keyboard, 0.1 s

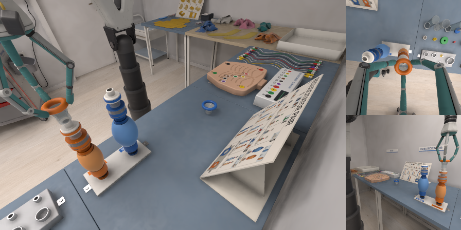R -280 210 290, -1 100 0, -91 0 -41, 48, tips 0 -30 199, 26 16 199, -27 16 199. Base. Camera 540, -4 67 74, 100 6 0

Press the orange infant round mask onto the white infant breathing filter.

> f2 x15
